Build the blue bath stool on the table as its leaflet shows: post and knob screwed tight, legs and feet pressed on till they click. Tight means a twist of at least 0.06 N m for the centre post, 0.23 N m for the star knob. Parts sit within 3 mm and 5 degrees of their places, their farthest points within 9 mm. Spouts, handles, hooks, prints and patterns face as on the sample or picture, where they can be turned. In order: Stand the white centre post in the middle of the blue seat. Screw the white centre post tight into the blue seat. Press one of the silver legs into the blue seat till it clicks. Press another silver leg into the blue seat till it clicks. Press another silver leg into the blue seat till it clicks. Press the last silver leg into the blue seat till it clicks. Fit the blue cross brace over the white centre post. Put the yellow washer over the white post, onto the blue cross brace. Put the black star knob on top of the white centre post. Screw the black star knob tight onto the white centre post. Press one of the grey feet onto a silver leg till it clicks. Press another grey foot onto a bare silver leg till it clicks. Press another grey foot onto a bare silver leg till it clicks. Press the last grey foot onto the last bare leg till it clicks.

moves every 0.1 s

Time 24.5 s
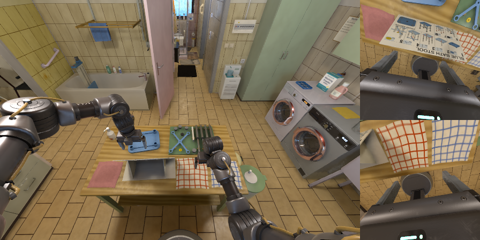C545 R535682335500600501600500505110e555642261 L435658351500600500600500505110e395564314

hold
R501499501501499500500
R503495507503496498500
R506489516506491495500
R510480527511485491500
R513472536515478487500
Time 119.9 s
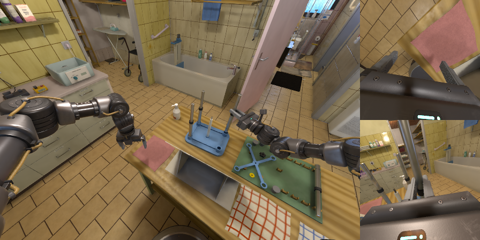C545 R571623391444498583583500556016e631582293 L435657351500600500600500505110e394563314

hold
hold
R499505500
R499510500
R499515500
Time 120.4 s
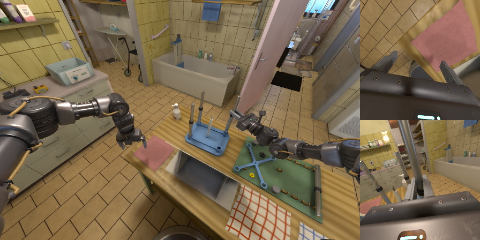C545 R571624392444498583583500556016e630583293 L435657351500600500600500505110e394563314

R499517500
R500520500
R500520500
R500518500
R500515500
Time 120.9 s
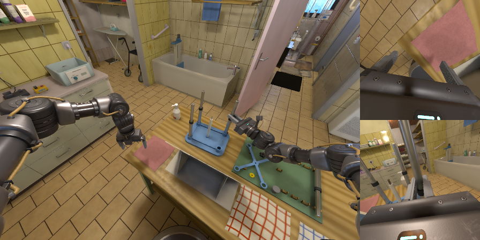C545 R571632392444498583583500556016e626590294 L435657351500600500600500505110e394563314

R500515500499501499500e493506503
R500518501
R501520501
R501521500
R501520500
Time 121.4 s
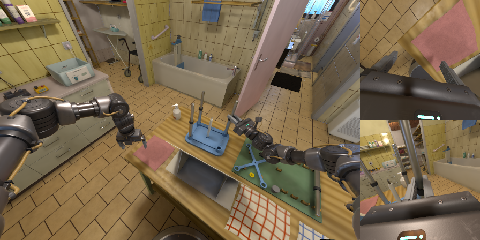C545 R572633393445495584584499555016e624592296 L435657352500600500600500505110e395564315

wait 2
R501518500
hold
R501515500
R501509499
R500503499
R500498499
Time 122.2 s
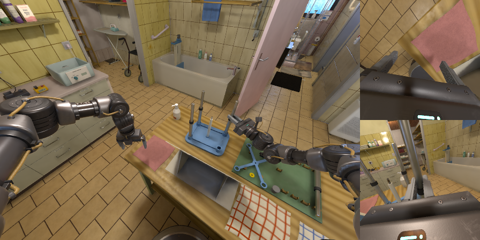C545 R571633392445497584584500555016e625591295 L435657351500600500600500505110e394563314

R500495499
hold
hold
R500496499
R500497499500499501500
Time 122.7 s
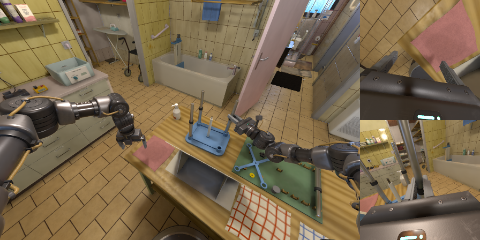C545 R571633392445500584584499555016e626588294 L435657351500600500600500505110e394563314

hold
hold
R500501499
R500504499500500501520
hold
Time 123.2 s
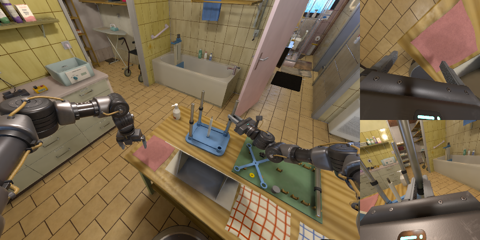C545 R571633392445499584584500555016e626589294 L435657351500600500600500505110e394563314

hold
R498501500
hold
hold
R501501498
R507501489
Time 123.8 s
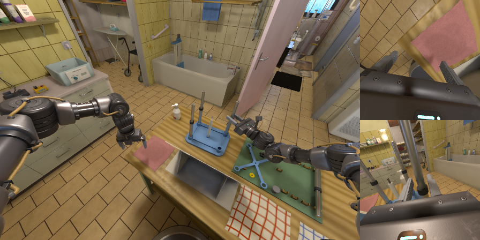C545 R571634392445499583584500555036e626590294 L435657351500600500600500505110e394563314

R515501477500499500500
R524501465500497497500e525487479
R527502458500494493500e528480476
R525502459500490488500e528475477
R521502464500488486500e524474480
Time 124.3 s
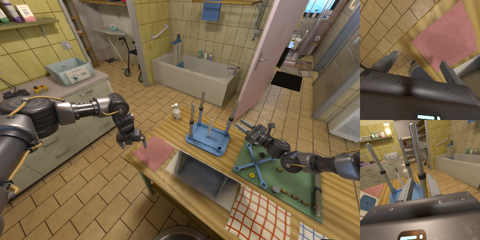C545 R581634376440504580579493561036e637583284 L435657351500600500600500505110e394563314

R519503468500487484500
R518504469500486484500
R519504469500486484500e518478478
R520504468499486484500e517479477
R520504469499486484500e516479476
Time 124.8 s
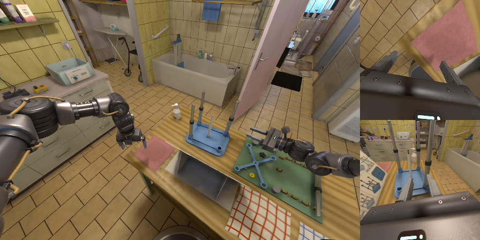C545 R590636361427522565560475576036e646571274 L435657351500600500600500505110e394563314

R520504470499486484500e514478478
R520505470500486484500e512481479
R521504470500487484500e511480479
R522505469499487484500e509483481
R523505470499486483500e508484480
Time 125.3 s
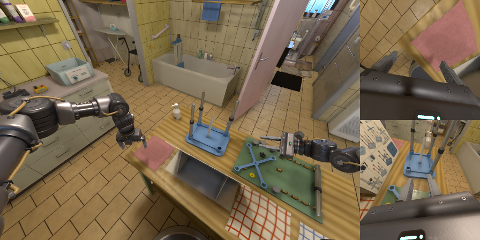C545 R600638346423542548533463587036e652562264 L435657351500600500600500505110e394563314

R523505471499486483500
R524505472499486484500
R525506473499486484500
R527507473500486484500
R528507475500487483500
